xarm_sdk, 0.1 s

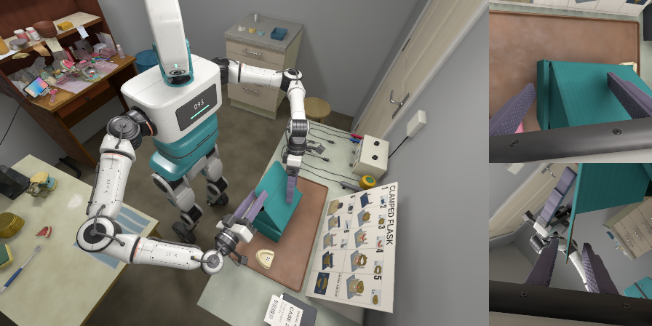R 483 -98 227, -4 100 0, -74 -3 -67, 41. L 557 47 127, 28 -36 -89, 21 -88 42, 122. Base. Camera 639 -439 881, -33 51 -79, 82 58 3
right.set_servo_cartesian([482.7, -98.5, 227.5, -90.1, 48.1, 2.3])
right.set_gripper_position(269)
left.set_servo_cartesian([556.7, 47.0, 127.1, 154.6, -9.9, 18.2])
left.set_gripper_position(809)
base.move(0.0, 0.0, 0.0)

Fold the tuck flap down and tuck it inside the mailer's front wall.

right.set_servo_cartesian([483.1, -99.4, 227.7, -90.2, 48.2, 2.2])
right.set_gripper_position(4)
left.set_servo_cartesian([555.3, 46.9, 123.9, 155.6, -9.9, 17.7])
left.set_gripper_position(808)
base.move(0.1, 0.0, 0.0)
